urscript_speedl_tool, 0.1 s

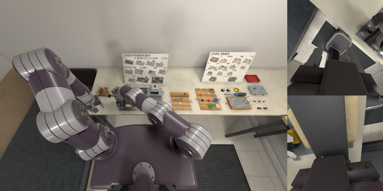R -196 887 410, -1 100 -1, 0 -1 -100, 19. L -327 702 296, 0 100 0, 88 0 47, 64. Base. Camera 909, 0 87 50, 100 0 0

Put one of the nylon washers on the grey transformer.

speedl(in_tool([0.000, 0.000, 0.000, 0.00, 0.00, 0.00]), a=5) # right
rq_move(169) # right
speedl(in_tool([0.000, 0.000, 0.000, 0.00, 0.00, 0.00]), a=5) # left
rq_move(82) # left
set_base([0.000, 0.000, 0.00])
